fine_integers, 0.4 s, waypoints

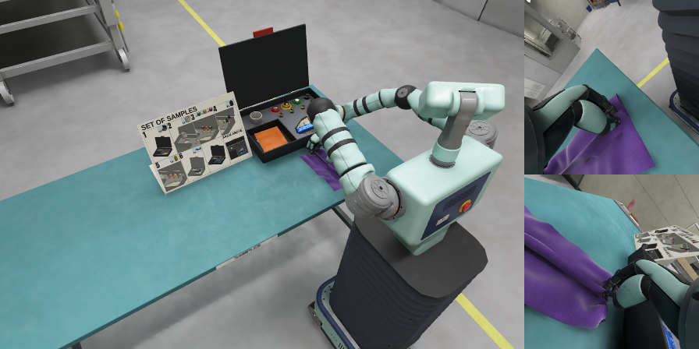R 559 -3 19, -1 12 -99, 15 98 12, 0, tips 13 38 102, 18 47 104, 3 44 102. L 350 -14 19, 0 12 -99, -3 99 12, 0, tips 12 -37 102, 17 -48 104, 4 -47 104. Base. Camera -321 802 1180, 57 -34 -75, -52 -85 0
55911,-336,1879,-2321,-31105,-1873,0,1296,3754,10175,1828,4674,10405,326,4389,10230,34993,-1414,1915,469,-31358,-1833,0,1190,-3654,10204,1655,-4784,10442,351,-4691,10374,0,0,0

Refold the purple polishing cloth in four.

56033,-294,1772,-2327,-31230,-675,0,1492,4773,9718,1712,3711,10000,327,4390,10239,34924,-1209,1787,483,-31383,-586,0,1473,-4814,9710,1653,-3758,10029,379,-4453,10234,-56,3,0
